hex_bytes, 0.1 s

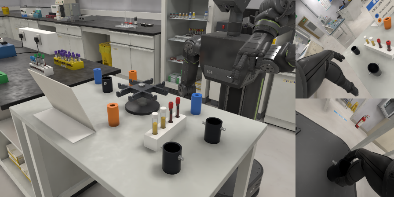R 366 938 1088, 0 100 0, 32 0 -95, 49, tips 13 8 105, 20 69 105, 6 69 106, -9 34 55, -18 33 50. L 266 208 608, 0 100 0, 75 0 66, 81, tips 13 11 103, 20 -89 104, 5 -90 105, -9 -34 56, -18 -32 50. Base. Camera 1241, -1 41 91, 100 1 0

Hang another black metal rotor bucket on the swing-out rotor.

8008008008008008009AC80681F7FA7FF7F18008017EF7FB8008007F37FE8007F3800800800800800800000800800800800800800800800800800800800800800800800800800
